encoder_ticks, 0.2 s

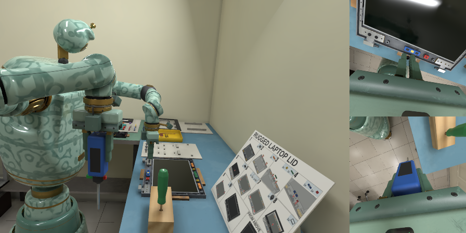R joints 136 81 -110 127 -120 124 -88, 363 -364 247, 0 0 -100, 100 1 0, 42. L joints 93 23 -95 105 -130 103 67, 441 58 88, 0 1 -100, 29 -96 -1, 8. Torso joints 286. Base. Camera 572 -924 488, -3 98 -21, 100 5 7
3591,2973,801,3494,687,3458,1050,42,3108,2307,968,3240,574,3218,2812,8,286,0,0,2048

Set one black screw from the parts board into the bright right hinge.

3592,2973,802,3493,688,3459,1048,32,3106,2199,971,3149,579,3212,2793,8,286,0,0,2048
